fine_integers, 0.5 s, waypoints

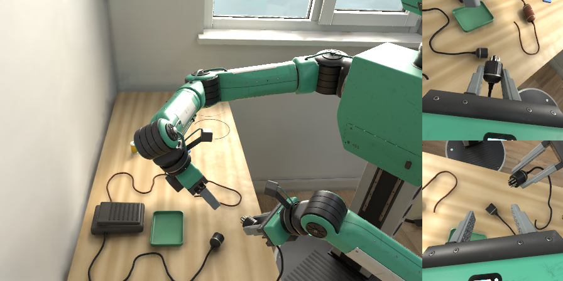R 612 -203 173, -46 32 -83, 26 94 22, 66. L 556 -94 125, 7 -70 -71, -98 -18 8, 31. Camera 1026 231 756, -57 -59 -57, -75 66 5
61208,-20334,17252,-2734,-25785,-3866,6581,55649,-9429,12471,19393,-15735,7177,3050

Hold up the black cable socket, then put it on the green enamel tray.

61980,-16862,8647,2980,-24636,983,6581,55730,-9422,12431,19403,-15729,7180,27
